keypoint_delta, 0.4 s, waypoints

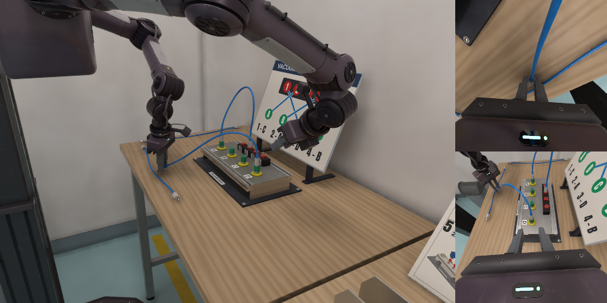R 142 296 788, -41 64 65, 85 0 53, 32. L -221 452 997, -6 99 14, -30 11 -95, 13. Base. Camera 478, 0 37 93, 100 0 0

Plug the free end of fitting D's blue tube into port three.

R500500500500500500500500500 L500457502532499506522502483 B500500500
